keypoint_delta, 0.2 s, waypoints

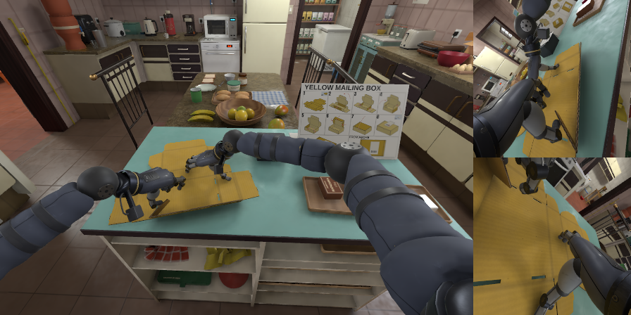R -110 540 534, 1 99 13, -96 -2 27, 96, tips 15 -37 105, 21 130 107, 4 130 108, -13 131 104, -30 124 84. L -205 481 391, 3 97 22, -70 18 -69, 36, tips 14 -12 112, 15 -82 113, 6 -44 74, -10 -40 66, -22 -39 60. Base. Head -19 40. Camera 536, 0 64 77, 100 0 0

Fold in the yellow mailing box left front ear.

R500524498509495495508505492t505506504i500500500m505484507r500500500l500500499 L519512487499502501518500492t500500500i500500500m500500500r500500500l500501499 B500500500
